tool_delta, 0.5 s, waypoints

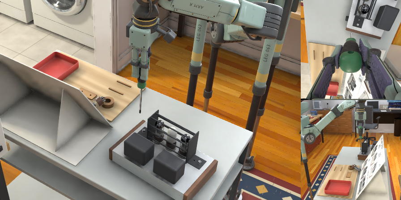R 14 774 1036, 0 100 0, -38 0 -93, 31. Base. Camera 1037, 3 65 76, 100 -4 0

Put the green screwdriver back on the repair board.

R417419501498504614488 B500500500
